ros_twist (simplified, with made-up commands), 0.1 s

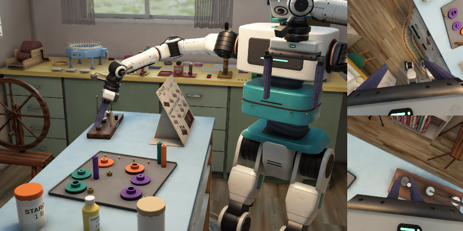R 323 -718 811, 27 -26 -93, -72 -70 -1, 28. L 410 161 1101, 0 0 -100, 0 -100 0, 128. Base. Camera 1489 536 1419, -77 -55 -32, -59 81 1

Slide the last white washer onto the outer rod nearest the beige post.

right_twist: {linear: {x: 0.000, y: 0.000, z: -0.003}, angular: {x: 0.00, y: 0.00, z: 0.00}}
right_gripper: {position: 0.044}
left_twist: {linear: {x: 0.000, y: 0.000, z: 0.000}, angular: {x: 0.00, y: 0.00, z: 0.00}}
left_gripper: {position: 0.128}
cmd_vel: {linear: {x: 0.000, y: 0.000}, angular: {z: 0.00}}
